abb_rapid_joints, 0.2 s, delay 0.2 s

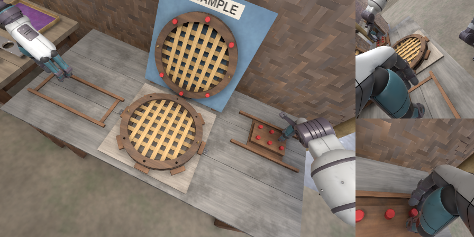R joints 143 57 -116 87 63 -63 72, 891 -481 53, 1 -1 -100, 84 -55 1, 25, tips 21 35 153, 33 81 155, 9 81 155. L joints 150 74 -104 91 134 -89 -75, 654 443 202, 1 -2 -100, 8 100 -2, 42, tips 21 -26 153, 29 -89 154, 6 -89 155. Torso joints 279. Base. Camera 386 -57 729, 48 7 -87, 37 -92 13
T_ROB_R: MoveAbsJ [142.8,57.3,-115.8,87.0,63.4,-63.2,72.0], vmax, fine, tool0;
T_ROB_R: g_MoveTo 25.3;
T_ROB_R: Set_thumb [21.4,35.1,153.1];
T_ROB_R: Set_index [33.5,80.9,155.0];
T_ROB_R: Set_middle [8.8,80.7,154.8];
T_ROB_L: MoveAbsJ [150.0,73.5,-103.5,91.4,133.9,-88.7,-74.7], vmax, fine, tool0;
T_ROB_L: g_MoveTo 42.3;
T_ROB_L: Set_thumb [20.8,-26.2,153.2];
T_ROB_L: Set_index [29.4,-88.7,154.1];
T_ROB_L: Set_middle [6.2,-89.1,154.5];
Set_torso [279.1];
Set_base [0.0,0.0,0.0];

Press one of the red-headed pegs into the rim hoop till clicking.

T_ROB_R: MoveAbsJ [142.3,57.4,-115.7,87.0,63.0,-62.9,72.3], vmax, fine, tool0;
T_ROB_R: g_MoveTo 25.6;
T_ROB_R: Set_thumb [21.2,34.8,153.1];
T_ROB_R: Set_index [33.4,80.8,155.0];
T_ROB_R: Set_middle [8.8,80.7,154.9];
T_ROB_L: MoveAbsJ [150.0,73.5,-103.5,91.5,133.9,-88.7,-74.7], vmax, fine, tool0;
T_ROB_L: g_MoveTo 42.4;
T_ROB_L: Set_thumb [20.9,-26.2,153.3];
T_ROB_L: Set_index [29.4,-88.0,154.1];
T_ROB_L: Set_middle [6.2,-89.2,154.5];
